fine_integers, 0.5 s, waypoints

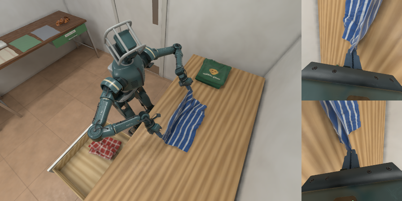R 481 -253 952, 63 0 -78, 78 -1 63, 2. L 487 246 949, 63 0 -78, -78 -1 -63, 2. Base. Camera 646 -567 1902, -34 46 -82, 83 55 -4
48081,-25317,95218,18379,18239,6492,169,48664,24617,94886,-18343,18280,-6527,198,0,0,0

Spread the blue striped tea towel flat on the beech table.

43431,-25205,90517,18622,18465,6247,0,44008,24761,90177,-18511,18585,-6202,0,-16,-2,2
